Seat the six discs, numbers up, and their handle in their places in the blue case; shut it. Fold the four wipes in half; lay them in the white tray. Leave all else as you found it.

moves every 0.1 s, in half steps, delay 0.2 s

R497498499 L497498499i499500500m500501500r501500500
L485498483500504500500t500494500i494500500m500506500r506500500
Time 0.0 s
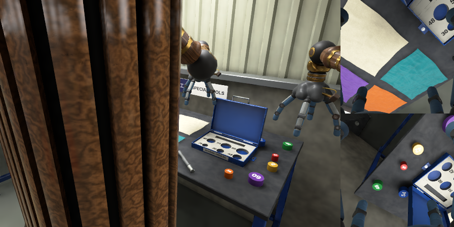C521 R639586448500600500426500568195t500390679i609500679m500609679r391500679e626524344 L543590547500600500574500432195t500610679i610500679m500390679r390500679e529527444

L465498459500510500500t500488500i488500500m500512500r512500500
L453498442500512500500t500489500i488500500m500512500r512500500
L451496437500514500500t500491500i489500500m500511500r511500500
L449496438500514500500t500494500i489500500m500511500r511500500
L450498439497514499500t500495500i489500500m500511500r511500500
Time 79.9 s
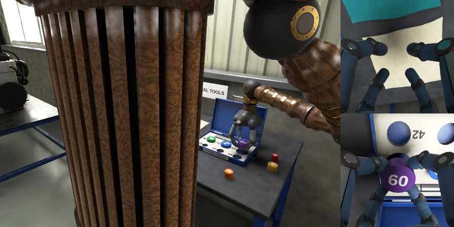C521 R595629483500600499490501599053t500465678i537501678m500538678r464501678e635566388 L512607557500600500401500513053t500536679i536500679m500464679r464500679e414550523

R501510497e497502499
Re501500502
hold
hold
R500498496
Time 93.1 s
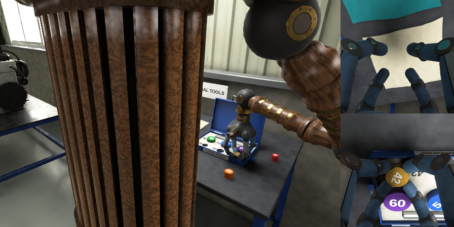C521 R585637471500600500490500599037t500472675i528499675m500528675r472499675e632574378 L512607557500600500401500513053t500536679i536500679m500464679r464500679e414550523

R499466498t500499499i501500499m500501499r499500499
R489474481t500499500i501500499m500501499r499500499
R473488451t500499500e510498478
R459496431t500496502i504500502m500504502r496500502e524482471
R456498425t500494503i506500503m500506503r494500503e521484470
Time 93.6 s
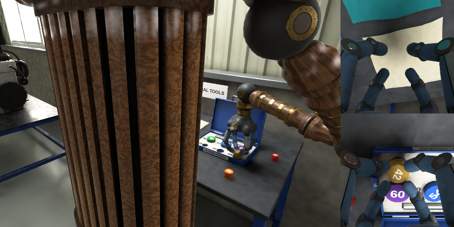C521 R584630469500600500490500599040t500470675i530499675m500529675r470499675e633572378 L512607557500600500401500513053t500536679i536500679m500464679r464500679e414550523

R458500425t500494503i506501503m500507503r493501503e508498465
R457500423t500496502i505501502m500505502e497510461
R458500425m500504501r496500501e496512462
R456500425t500498500i502500501m500502501r498500501e495512465
R467510443t500499500e496508473
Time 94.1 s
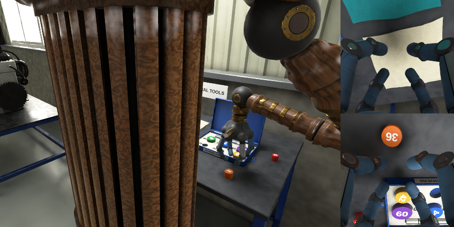C521 R573630450500600501490499599054t500463678i536500678m500536678r464500678e636571368 L512607556500600500401500513053t500536679i536500679m500464679r464500679e414550523

R485528472
R497536493
R501532497
R501524497
R501522497
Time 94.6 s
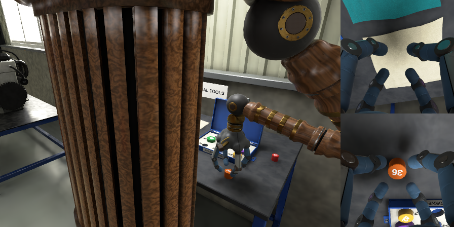C521 R566635439500600500490500599057t500461679i538500679m500538679r462500679e635573362 L512607556500600500401500513053t500536679i536500679m500464679r464500679e414550523

R501516497
hold
R499500498
hold
hold
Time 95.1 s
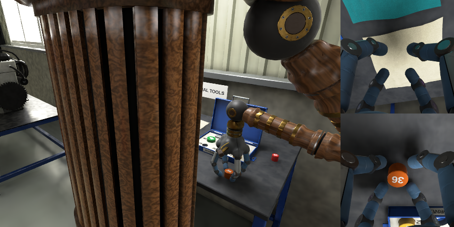C521 R566640439500600500490500599057t500462679i538500679m500538679r462500679e634574361 L512607557500600500401500513053t500536679i536500679m500464679r464500679e414550523

Rt500505500i495500500m500496500r505500500
hold
Rt500505500i495500500m500495500r505500500
Rt500505500i494500500m500495500r505500500
Rt500505500i495500500m500495500r505500500
Rt500505500i494500500m500495500r505500500
Rt500505500i494500500m500495500r505500500
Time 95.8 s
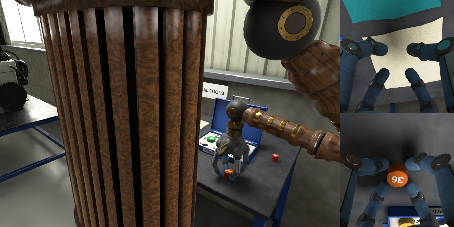C521 R566640439500600500490500599046t500468679i533500679m500533679r467500679e634574361 L512607556500600500401500513053t500536679i536500679m500464679r464500679e414550523

Rt500505500i494500500m500495500r505500500
Rt500502500i499500499m500495500r505500500
Rt500499500i500500499m500495500r502500500
Rt500506497i490500496m500492496r508500496
Rt500515492i476500488m500480488r521500488
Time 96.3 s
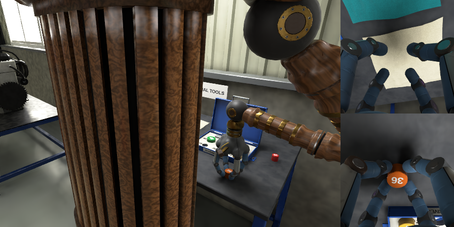C521 R566640439500600500490500599034t500474679i526500680m500527679r473500679e634574361 L512607556500600500401500513053t500536679i536500679m500464679r464500679e414550523

Rt500520489i471500484m500475484r526500484
Rm500476486
Rt500518491i473500485r525500486
hold
hold
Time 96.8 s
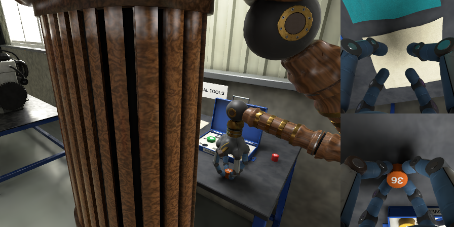C521 R566640439500600500490500599030t500475678i524500679m500524678r476500678e634574361 L512607556500600500401500513053t500536679i536500679m500464679r464500679e414550523

R499486498
R499472498
R501464502
R501462506t500519489i472499483m500475485r526499484
R501462511t500521488i468499481m500472483r530499482e516480530
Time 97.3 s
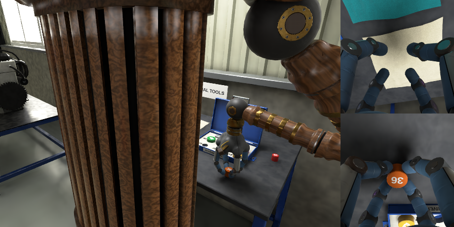C521 R566638439500600500490500599029t500475678i524500679m500524678r475500678e634574361 L512607556500600500401500513053t500536679i536500679m500464679r464500679e414550523

R500466515t500524486i465499478m500468480r533499479e527464543
R503478539t500525485i464499476m500467478r534499478e516474552
R503492563e497494559
R500500575e488502563
R501500577
